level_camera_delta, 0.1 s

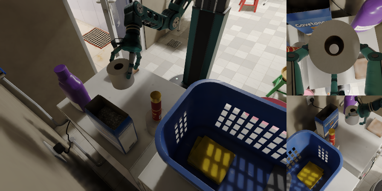R -129 523 571, -33 89 -31, -26 23 94, 114, tips 0 -69 153, 59 34 153, -52 30 154. Camera 782, -7 79 61, 100 9 0

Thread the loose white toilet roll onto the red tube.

R524461478500500500485t499504501i495494501m500500500
